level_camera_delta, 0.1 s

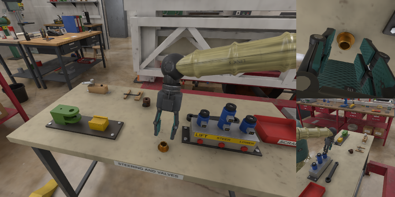R 63 379 365, -9 95 -31, 95 0 -31, 46. Camera 1323, 0 54 84, 100 0 0

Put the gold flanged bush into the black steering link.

R499507499496498502500
